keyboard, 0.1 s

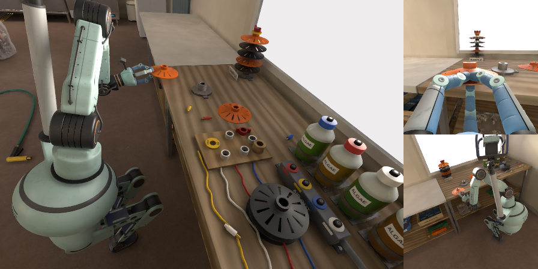R -212 465 963, 89 -20 42, 46 49 -74, 0, tips 0 -9 145, 6 2 144, -8 4 145. Base. Camera 1324, 7 67 74, 99 -10 0

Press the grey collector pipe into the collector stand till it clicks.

> z3 B -8 12 -0.8
